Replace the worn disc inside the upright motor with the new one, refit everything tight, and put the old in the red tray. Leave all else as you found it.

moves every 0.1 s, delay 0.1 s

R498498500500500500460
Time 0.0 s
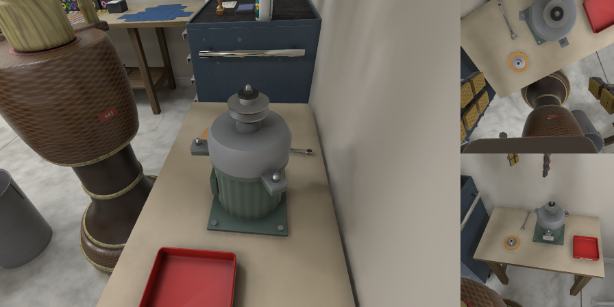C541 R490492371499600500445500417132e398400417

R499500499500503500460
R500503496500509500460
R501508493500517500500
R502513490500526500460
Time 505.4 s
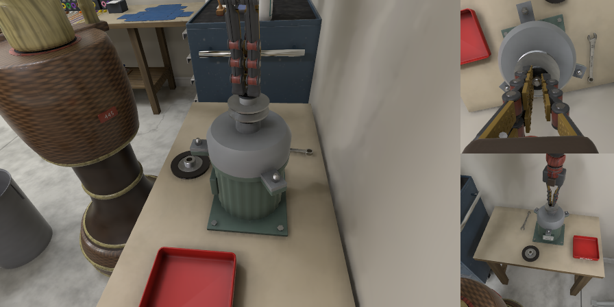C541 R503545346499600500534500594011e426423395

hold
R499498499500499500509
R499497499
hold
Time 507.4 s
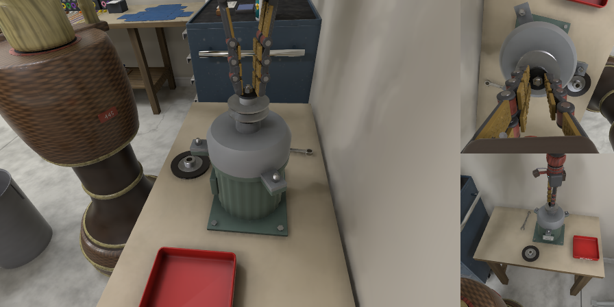C541 R503545346500600500403500476020e425423395

R498499500500438500500
R499498500500439500500
R499498499500439500500
R499498500500439500500
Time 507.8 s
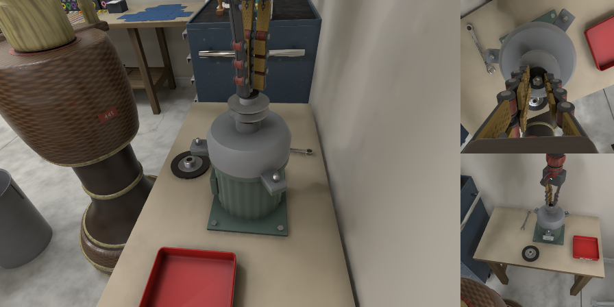C541 R503545346500600500457500410020e425423395

R498499500500439500500
R498498500499438500500
R498498499499438500500
R499498500500439500500
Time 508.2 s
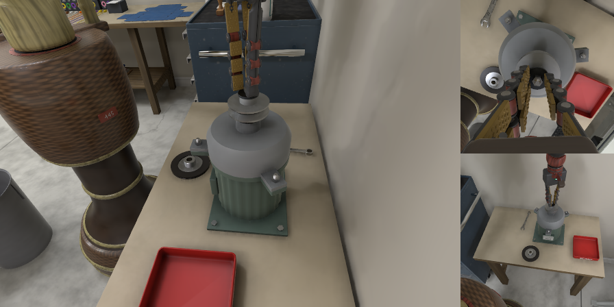C541 R503545346500600500543500410020e425423395

R499499500500439500500
R499499500500439500500
R498498500500439500500
R498498500500438500500
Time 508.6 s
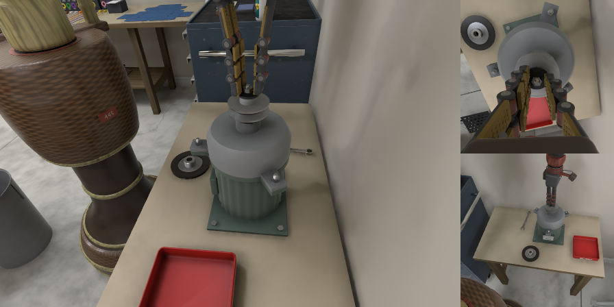C541 R503545346500600500597500476020e425423395

R498498500499438500500
R499498500499448500489
R499498500500471500500
hold
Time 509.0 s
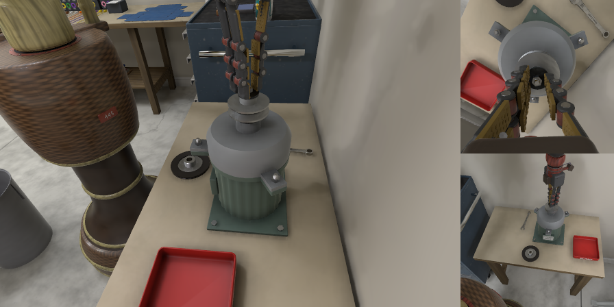C541 R503545346500600500582500557020e425423395

hold
R498498499500500499500
hold
hold
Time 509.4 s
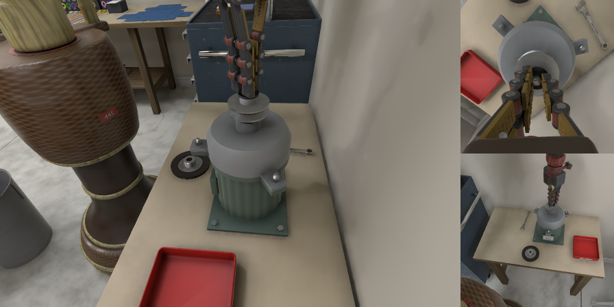C541 R503545346500600500577500563012e425423395

R498498499500500500497
R498498499500509500500
R498498499500532500500
R498498499500552500500
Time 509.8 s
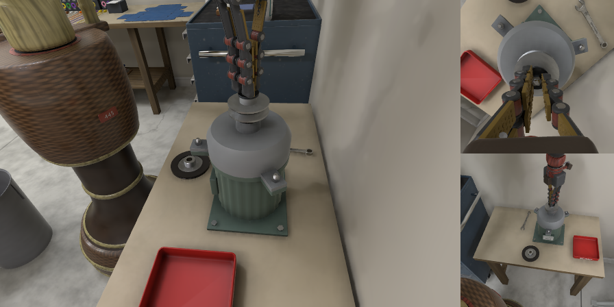C541 R503545346500600500580500560012e425423395

R498498500500561500500
R498498500500562500500
R498498500501562500500
R498498500501561500500
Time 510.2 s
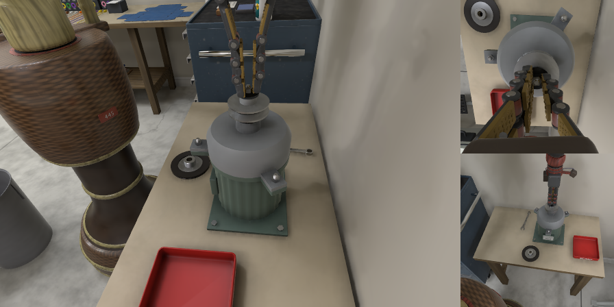C541 R503545346500600500599500484012e425423395

R498498500500561500500
R498498500500561500500
R498498501501562500500
R498498501501562500500
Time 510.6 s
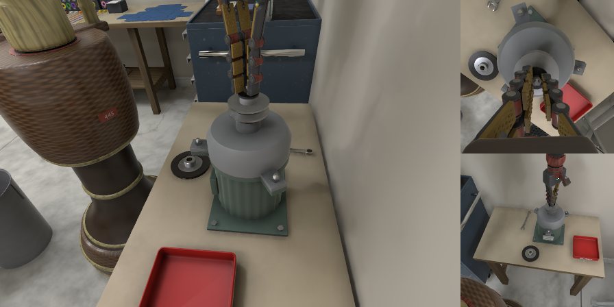C541 R503545345500600500551500414012e425423395

R498498501501561500500
R499498501500561499500
R499498501500562499500
R499498501501562499500
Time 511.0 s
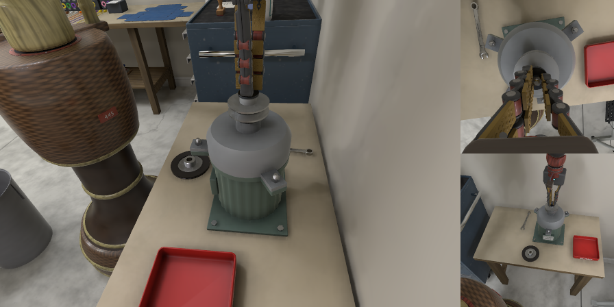C541 R503545345500600500465500406012e425422395

R499498501501561500500
R500498501501561500500
R500498501501561499500
R500498500500562499500
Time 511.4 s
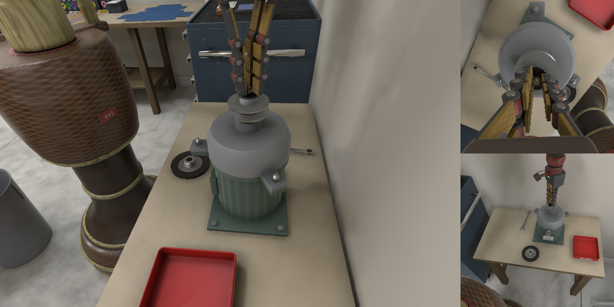C541 R503545346499600500402499478012e425423395

R500498500500562499500
R500498500500561499500
R500498500500561499500
R500498500500561499500
